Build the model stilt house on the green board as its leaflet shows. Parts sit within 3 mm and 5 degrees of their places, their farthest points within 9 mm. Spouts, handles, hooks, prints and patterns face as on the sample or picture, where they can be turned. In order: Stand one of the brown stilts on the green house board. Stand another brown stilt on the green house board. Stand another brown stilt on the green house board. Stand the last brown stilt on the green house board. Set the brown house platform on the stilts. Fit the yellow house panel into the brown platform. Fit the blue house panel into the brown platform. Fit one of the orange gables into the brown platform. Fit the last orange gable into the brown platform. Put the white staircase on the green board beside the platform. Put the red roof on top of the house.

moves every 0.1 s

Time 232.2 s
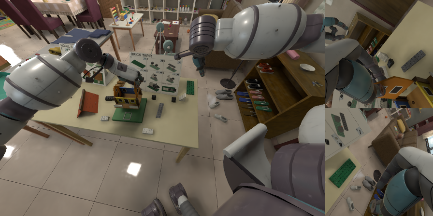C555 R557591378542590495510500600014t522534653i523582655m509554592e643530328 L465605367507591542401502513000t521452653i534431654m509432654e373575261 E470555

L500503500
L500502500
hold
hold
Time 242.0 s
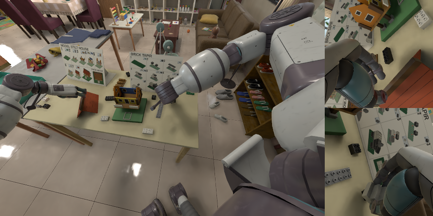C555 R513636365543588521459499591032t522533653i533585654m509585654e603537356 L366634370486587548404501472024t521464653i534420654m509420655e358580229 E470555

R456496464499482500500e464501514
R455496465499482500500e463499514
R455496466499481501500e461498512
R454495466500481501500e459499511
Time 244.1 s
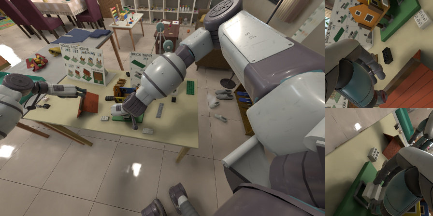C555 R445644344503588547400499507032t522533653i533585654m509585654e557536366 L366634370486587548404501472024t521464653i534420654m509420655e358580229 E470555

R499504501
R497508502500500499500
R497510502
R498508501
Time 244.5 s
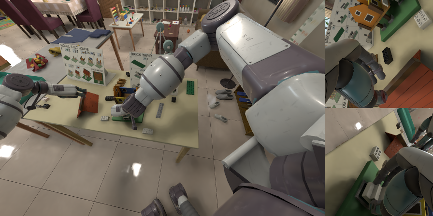C555 R445647345504588547400500507032t522533653i533585654m509585654e555538366 L366634370486587548404501472024t521464653i534420654m509420655e358580229 E470555

R500505500
hold
hold
hold
hold
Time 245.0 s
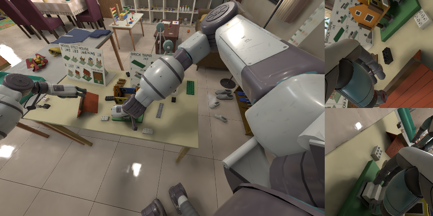C555 R444648345504588547400500507032t522533653i533585654m509585654e555539366 L366634370486587548404501472024t521464653i534420654m509420655e358580229 E470555

R500502500
R500504500
R500505501
R500504501
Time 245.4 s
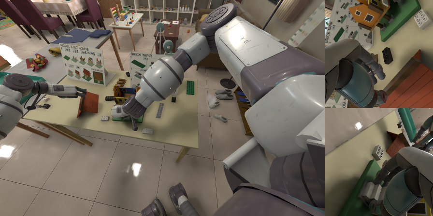C555 R444649345503588547400500507032t522533653i533585654m509585654e555540366 L366634370486587548404501472024t521464653i534420654m509420655e358580229 E470555

hold
R500501500
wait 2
R500501500t500508499i500496500m500496499
Rt501500500i500499500m500499500
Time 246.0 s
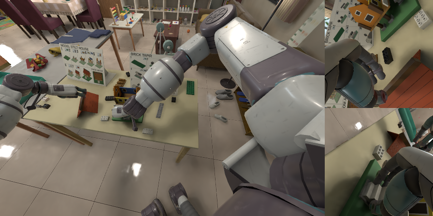C555 R444650345503588547400500507032t522532653i533585654m509585654e555541366 L366634370486587548404501472024t521464653i534420654m509420655e358580229 E470555

R500501500t500499500i500501500m500501500
R500501500499500499500
Rt500500499i500501500m500501500e497496500
R500500500500500500500t500499500i500501500m500501500
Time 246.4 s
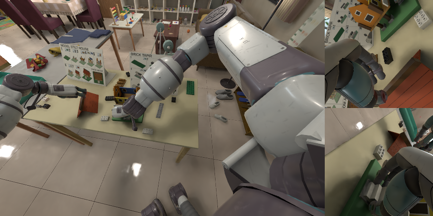C555 R444650345504589546400501507036t522530653i533587654m509586654e554540366 L366634370486587548404501472024t521464653i534420654m509420655e358580229 E470555

R500500500t500495500i500505500m500506500
Rt500492500i500507500m500507500
Rt500494500
Ri500502500
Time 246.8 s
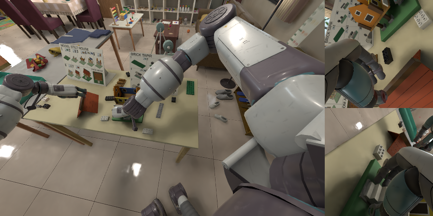C555 R444650345504588546400501507049t522523653i533593654m509593655e554540366 L366634370486587548404501472024t521464653i534420654m509420655e358580229 E470555

R500497499 L500502500
R500493498 L500505500
R500486497 L500511500
R499479496e499484500 L500517500
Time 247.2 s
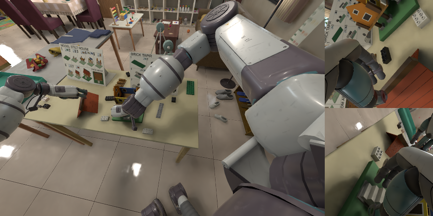C555 R444646344504588547400500507050t522523653i533593654m509593655e555539366 L366637370486587548404501472024t521464653i534420654m509420655e359581229 E470555

R499473495e499478500 L500519499t500496500i500503500m500504500
R500471495500502500500e500478500 L500515499t500494500i500504500m500506500
R506469496500507500500e502481499 L500508499i500504500
R516466497500513500500e507481499 L500502500t500495500i500505500m500506500
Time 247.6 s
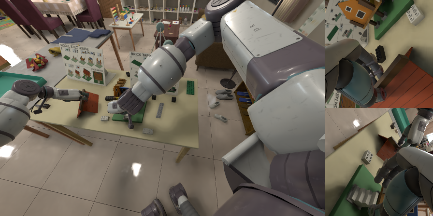C555 R446633342506588546401500514050t522523653i533593654m509593655e555530366 L367642370486587548404501472014t521458653i534424654m509425655e360584229 E470555

R528468497500517500500 Lt500496500i500504500m500506500
R540476495500519499500 Lt500496500i500505500m500506500
R548484494500519499500e525497499 Lt500500499i500505500m500500499
R553490495500519499500e527499498 Li500505500
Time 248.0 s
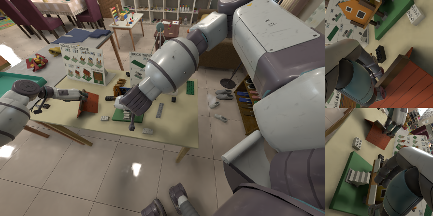C555 R463624340517589543408500539050t522523653i533593654m509593655e564526365 L366642370486587548404501472009t521458653i534429655m509428655e360584229 E470555

R555493500500518499500e533501496 Lt501494498i499501499m499505498
R555495506501518499500e537502495 Lt501486497i499503498m499508498
R555494514501519499500e542502492 Lt502479494i498506497m499510496
R554495519500519499500e548499490 Lt502479493i498508497m499510495
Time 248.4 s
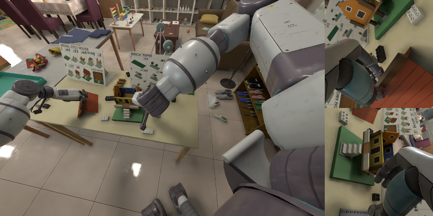C555 R486621343528589537421500561050t522523653i533593654m509593655e580527363 L366642370486587548404501472006t521455653i534429654m509430655e360584229 E470555

R553495524500519499500e551498487 Lt502481494m499511495
R552495526500519499500e550499484
R551495529500519499500e550500481 L500500500i499509497
R550496530500518499500
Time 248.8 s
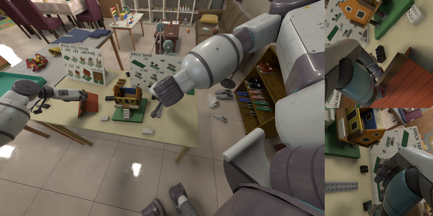C555 R508619353536589528439500580050t522523653i533593654m509593655e602526356 L366642370486587548404501472006t521455653i533429654m509430655e360584229 E470555

R544496529501516499500e548513478
R537496525501514499500e540515480
R529498519500511499500e526507485
R519498513500507499500
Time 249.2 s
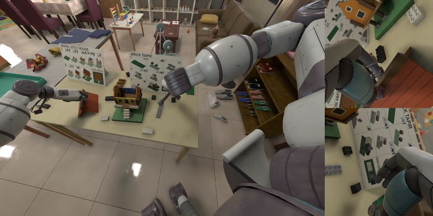C555 R522618362541589520455501589050t522523653i533593654m509593655e618531347 L366642370486587548404501472006t521455653i534429654m509430655e360584229 E470555

R509498507
R503499503501501500500
hold
hold
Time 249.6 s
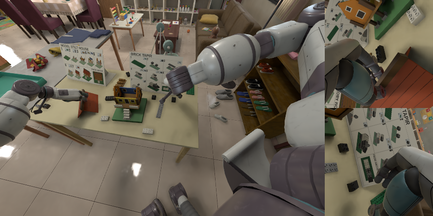C555 R524618363542589520456500590050t522523653i533593654m509593655e621531346 L366642370486587548404501472006t521455653i534429654m509430655e360584229 E470555

hold
L500495500
L500489500500499500500
L500478500500496500500
L502468500500493500500
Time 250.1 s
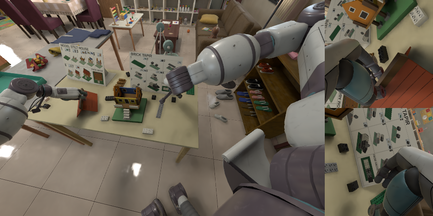C555 R524618363542589520456500590050t522523653i533593654m509593655e621531346 L366639370486587548404500471006t521455653i534429654m509430655e359582228 E470555

L505457501500490500500e489479491
L509450502500487500500t501482494e488475492
L512446505500485500500e489474495
L519448507500484500500e492477500
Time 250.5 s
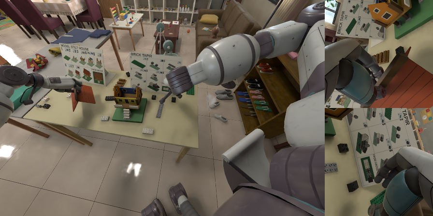C555 R524618363542589520456500590050t522523653i533593654m509593655e621531346 L369619371477587544412500453006t521455653i534429654m509430655e354573226 E470555

L527453511500484500500e495479507
L535458514500483500500
L544470517500484500500
L549479518501485500500
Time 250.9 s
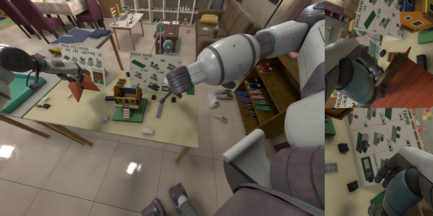C555 R524617363542589520456500590050t522523653i533593654m509593655e621531346 L382601376467587537425500434006t521455653i534429654m509430655e354566231 E470555

L553487517501486500500
L555490514500486500500
L556491509500486500500e516501533
L557491504500485500500e517501532
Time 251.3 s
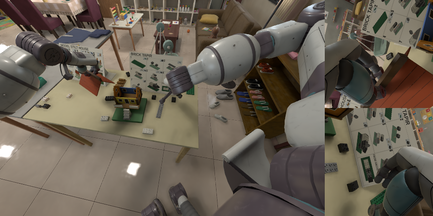C555 R524618363542589520456500590050t522523653i533593654m509593655e621531346 L404597381460587530439500420006t521455653i534429654m509430655e360566244 E470555

L556491497501485500500e518502531
L556492492500486500500e519504531
L555492487500486500500e520504531
L554494485500486500500e522504531
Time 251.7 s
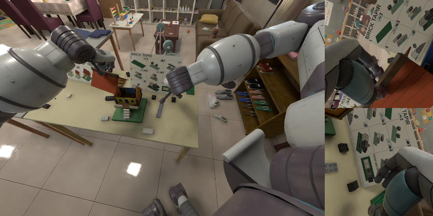C555 R524618363542589520456500590050t522523653i533593654m509593655e621531346 L427593378455587521457500410006t521455653i534429654m509430655e367567257 E470555

L553501483500485500500t500482494m499512494e526506532
L549509484500484500500
L538519488499485500500
L524526493499488501500
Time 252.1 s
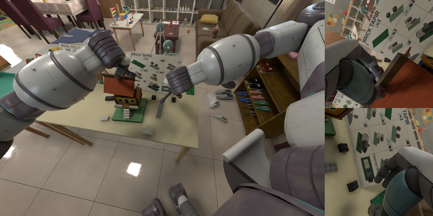C555 R524618363542589520456500590050t522523653i533593654m509593655e621531346 L446596371452587512477500403006t521455653i534429654m509430655e378572269 E470555

L510523497499492501500
L502516499500496500500
L500508500
L500503499500500500500
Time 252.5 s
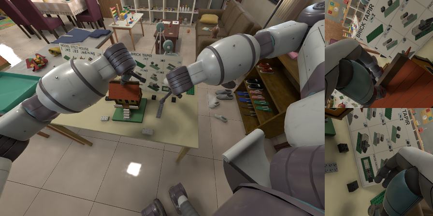C555 R524618363542589520456500590050t522523653i533593654m509593655e621531346 L449604370451587507485500401006t521455653i534429654m509430655e382576271 E470555

hold
hold
R500500500
L500501501
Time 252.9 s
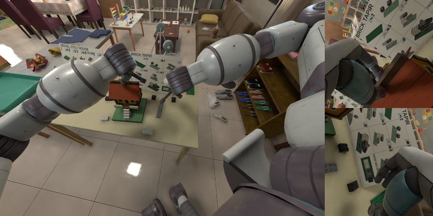C555 R524618363542589520456500590050t522523653i533593654m509593655e621531346 L449604370451587507485500401006t521455653i534429654m509430655e382576271 E470555

L500503501500499500500
L501505500
L501506500
L500505500
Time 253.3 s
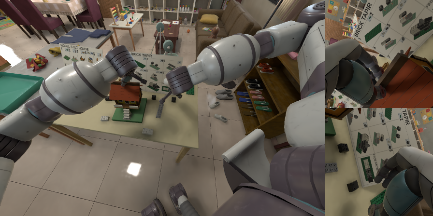C555 R524618363542589520456500590050t522523653i533593654m509593655e621531346 L449605370451587507486500401006t521455653i534429654m509430655e382577271 E470555

L500505500
L500505500e500499501
L500506500
L500505500
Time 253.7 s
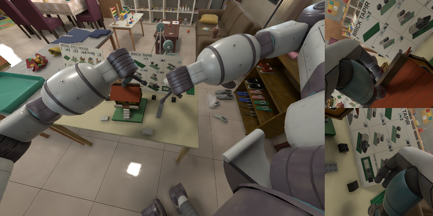C555 R524617363542589520456500590050t522523653i533593654m509593655e621531346 L449608370451587507486500401006t521455653i534429654m509430655e382577270 E470555

L500505500
hold
Lt499483494i498508497
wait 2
L500501500t500491498i500504499m500506497
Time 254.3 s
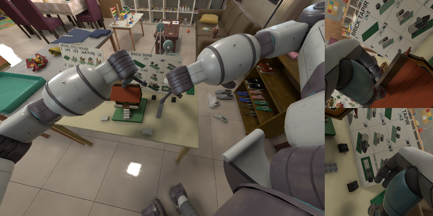C555 R524617363542589520456500590050t522523653i533593654m509593655e621531346 L449609370451587507486500401006t521456653i533429654m509430655e382578270 E470555

Lt501500500i501500500m500500501
Li500499500m500499500
Lt500500499
Lt500500499i500499499m500499499
Lt500501500i500499500
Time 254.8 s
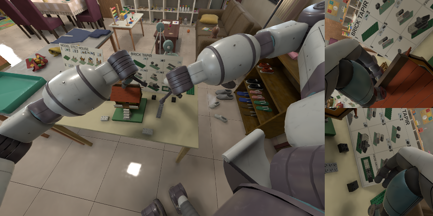C555 R524617363542589520456500590050t522523653i533593654m509593655e621531346 L449609370451587507486500401010t521458653i533427655m509428655e382578270 E470555

Lt500504500i500495500m500495500
Lt500508500i500492501m500491500
Lt500506500i500494500m500493500
Lt500503500
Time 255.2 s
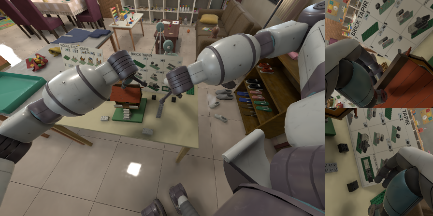C555 R524617363542589520456500590050t522523653i533593654m509593655e621531346 L449609370451587507486500401024t521464653i534420655m509421655e382578270 E470555

L500499500
L500494500
L501487500
L501478500
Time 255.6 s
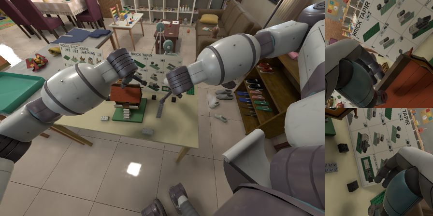C555 R524617363542589520456500590050t522523653i533593654m509593655e621531346 L449607370451587507486500401025t521465653i534420654m509420655e382577271 E470555

L501469500t500502500i500498500m500497500
L500459501t500505500i500494500m500494500e499477510
L500451500t500509500i500491500m500491500e499472511
L500445500t500511500i500490500m500490500e500469512
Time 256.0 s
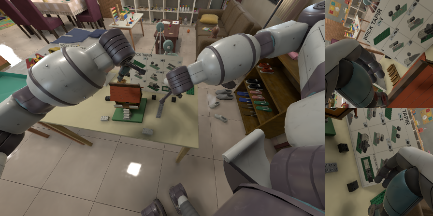C555 R524617363542589520456500590050t522523653i533593654m509593655e621531346 L449591370451587507486500401035t521469653i534414654m509414655e382569274 E470555

L500445500i500493500e502470512
L500451500
L500460500
L500473500
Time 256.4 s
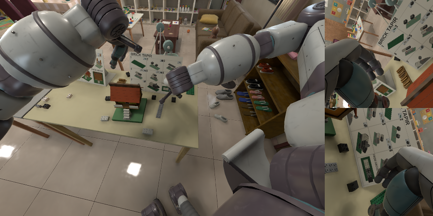C555 R524618363542589520456500590050t522523653i533593654m509593655e621531346 L449571370451587507486500401049t521477653i534407654m509407655e382559278 E470555

L500485500
L500493500
hold
hold
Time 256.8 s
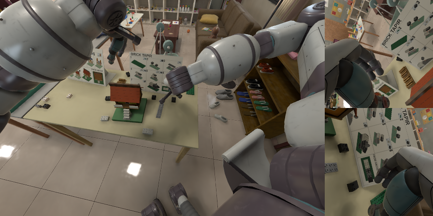C555 R524618363542589520456500590050t522523653i533593654m509593655e621531346 L449567370451587507486500401050t521477653i534407654m509407655e383557279 E470555

hold
hold
hold
hold
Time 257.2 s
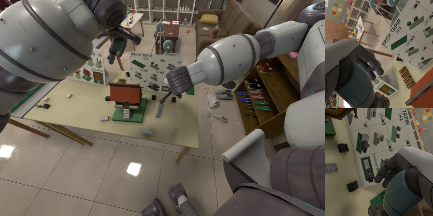C555 R524618363542589520456500590050t522523653i533593654m509593655e621531346 L449567370451587507486500401050t521477653i534407654m509407655e383557279 E470555

hold
hold
hold
hold
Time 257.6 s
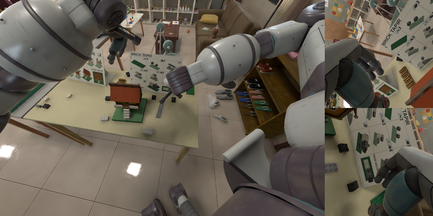C555 R524618363542589520456500590050t522523653i533593654m509593655e621531346 L449567370451587507486500401050t521477653i534407654m509407655e383557279 E470555

done
